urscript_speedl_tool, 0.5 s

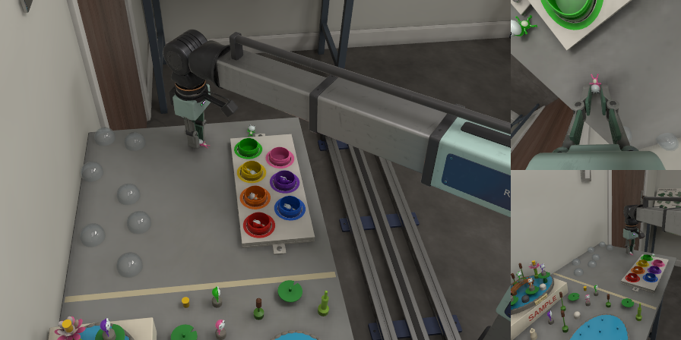R -135 842 921, 0 100 0, -42 0 -91, 15. Base. Camera 861, 0 72 70, 100 0 0

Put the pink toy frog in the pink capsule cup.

speedl(in_tool([0.107, -0.012, -0.079, 0.00, 0.00, 0.00]), a=5)
rq_move(228)
set_base([0.000, 0.000, 0.000])
